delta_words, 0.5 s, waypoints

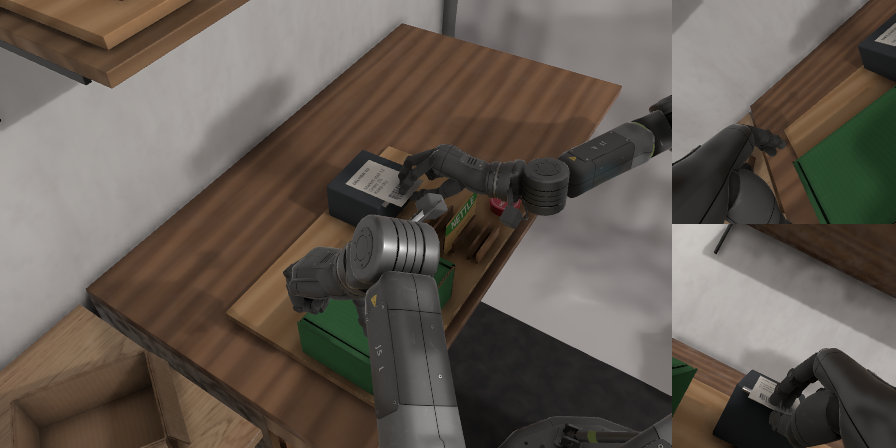R 83 744 790, -71 68 18, -58 -71 40, 6, tips 15 38 124, 24 55 126, 7 61 125, -10 41 64, -21 40 58. L -42 670 493, 0 100 0, 78 0 -63, 96, tips 15 10 123, 24 -104 125, 6 -104 126, -10 -40 66, -22 -39 59. Base. Camera 840, -4 72 69, 100 6 0

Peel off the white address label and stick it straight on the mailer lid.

R left 10 up 36 away 8 tipaway 0 close 6t500509498i498493498m500495498r500501496l500501496 L right 0t500499500i500500501m500500500l501500499 B500500500
